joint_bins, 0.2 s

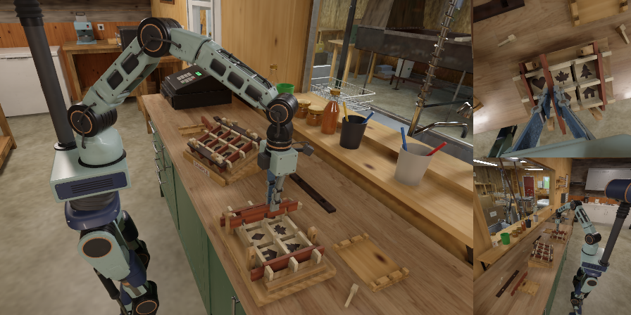R joints 39 42 -7 77 5 61 -46, 458 -405 133, 0 0 -100, 0 -100 0, 9. Torso joints 443. Base. Camera 88 -966 650, 36 79 -49, 92 -40 2

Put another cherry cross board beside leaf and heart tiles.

130 132 130 129 130 124 126 1 128 128 128 128
